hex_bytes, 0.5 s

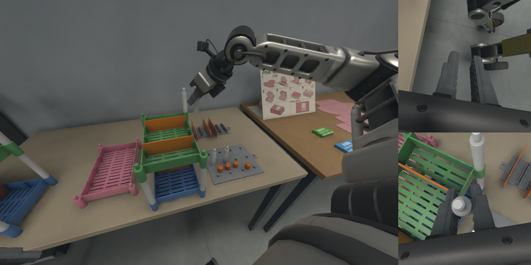R -19 185 427, -52 77 37, 58 0 82, 17. L -294 315 40, 55 82 15, 26 0 -97, 16. Base. Head -30 37. Camera 471, 0 61 80, 100 0 0

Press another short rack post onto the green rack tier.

BD443C9D2800800800FFF800800800800800800DB8800800800800800
